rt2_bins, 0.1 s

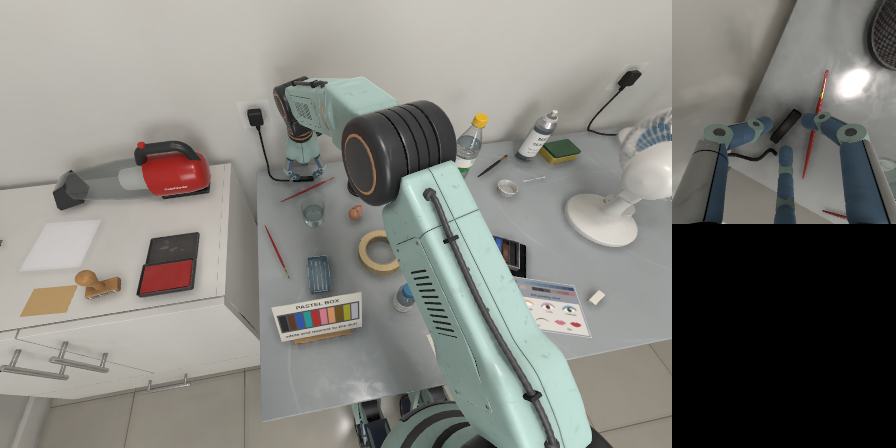R 649 181 43, 19 -1 -98, -98 4 -19, 40, tips 0 -23 146, 26 16 148, -25 17 148. Base. Head -10 56. Camera 52 197 635, 55 -10 -83, -17 -98 0

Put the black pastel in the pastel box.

0 127 131 129 127 137 123 196 128 128 128 128 128 128 128 128 128 128 128 128 128 128
